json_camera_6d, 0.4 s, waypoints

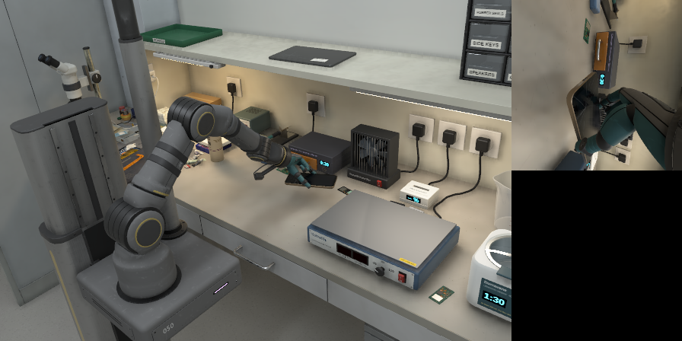R 167 25 1459, 70 70 13, 33 -48 81, 45, tips 12 1 104, 13 80 105, 5 38 53. Camera 810, -9 -88 -47
{"arm": {"position": [0.167, 0.025, 1.459], "rotation": [-0.634, 0.527, 0.565, 0.329, -0.478, 0.814], "gripper": 0.045, "thumb": [0.012, 0.001, 0.104], "index": [0.013, 0.080, 0.105], "middle": [0.005, 0.038, 0.053]}}

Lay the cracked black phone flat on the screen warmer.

{"arm": {"position": [0.197, -0.003, 1.385], "rotation": [-0.599, 0.487, 0.635, 0.439, -0.464, 0.769], "gripper": 0.030, "thumb": [0.011, 0.023, 0.103], "index": [0.014, 0.059, 0.106], "middle": [0.005, 0.038, 0.053]}}
